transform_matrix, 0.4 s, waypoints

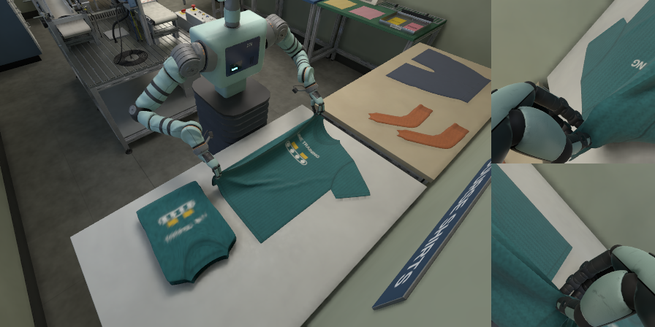R 351 -358 113, 17 0 -99, 99 0 17, 1, tips 15 36 102, 18 50 105, 4 49 104. L 350 276 113, 17 0 -98, -98 0 -17, 0, tips 16 -36 103, 20 -49 105, 3 -47 104. Base. Camera 884 -634 928, -48 39 -78, 63 78 0
right matrix: 0.001 0.985 0.173 0.351 1.000 -0.001 0.001 -0.358 0.002 0.173 -0.985 0.113; gripper: 0.001; thumb: 0.015 0.036 0.102; index: 0.018 0.050 0.105; middle: 0.004 0.049 0.104
left matrix: -0.003 -0.985 0.173 0.350 -1.000 0.003 0.001 0.276 -0.001 -0.173 -0.985 0.113; gripper: 0.000; thumb: 0.016 -0.036 0.103; index: 0.020 -0.049 0.105; middle: 0.003 -0.047 0.104
base: 0.000 0.000 0.000

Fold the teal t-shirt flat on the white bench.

right matrix: 0.001 0.974 0.228 0.323 1.000 0.000 -0.003 -0.357 -0.003 0.228 -0.974 0.084; gripper: 0.000; thumb: 0.017 0.059 0.089; index: 0.017 0.030 0.095; middle: 0.004 0.040 0.100
left matrix: -0.003 -0.973 0.231 0.323 -1.000 0.002 -0.004 0.276 0.003 -0.231 -0.973 0.084; thumb: 0.017 -0.062 0.089; index: 0.016 -0.029 0.096; middle: 0.004 -0.038 0.099
